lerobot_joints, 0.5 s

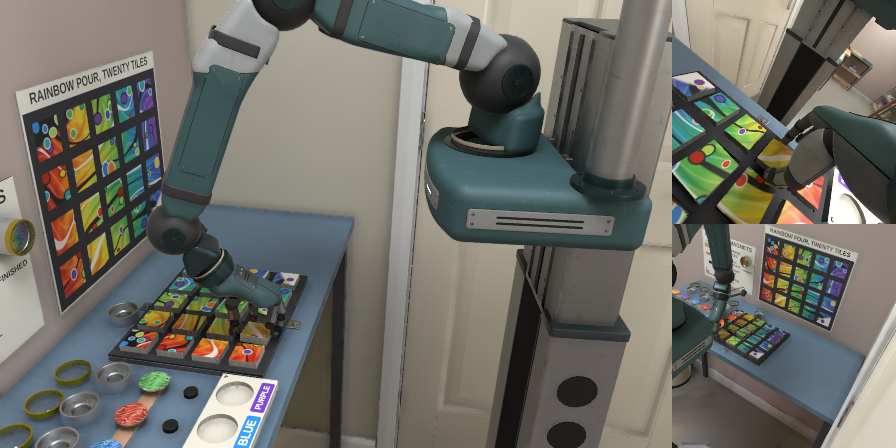R joints -19 64 95 56 -159, 415 93 30, 6 -21 -98, -100 -4 -5, 26, tips 15 19 124, 15 75 125, 6 45 63. Torso joints 778. Base. Camera 227 899 593, 7 -91 -41, -100 -9 2
{"j1.pos": -18.7, "j2.pos": 64.4, "j3.pos": 95.1, "j4.pos": 56.4, "j5.pos": -159.2, "grip.pos": 27, "thumb_x.pos": 15.0, "thumb_y.pos": 19.0, "thumb_z.pos": 124.2, "index_x.pos": 15.4, "index_y.pos": 74.7, "index_z.pos": 125.1, "middle_x.pos": 6.1, "middle_y.pos": 44.7, "middle_z.pos": 62.8, "t1.pos": 777.7, "forward.pos": 0.0, "left.pos": 0.0, "turn_left.pos": 0.0}

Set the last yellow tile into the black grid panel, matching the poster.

{"j1.pos": -18.6, "j2.pos": 66.3, "j3.pos": 92.2, "j4.pos": 60.0, "j5.pos": -158.9, "grip.pos": 11, "thumb_x.pos": 16.2, "thumb_y.pos": 28.6, "thumb_z.pos": 123.0, "index_x.pos": 16.3, "index_y.pos": 64.8, "index_z.pos": 123.9, "middle_x.pos": 6.1, "middle_y.pos": 44.3, "middle_z.pos": 63.0, "t1.pos": 777.8, "forward.pos": 0.2, "left.pos": 0.0, "turn_left.pos": 0.0}
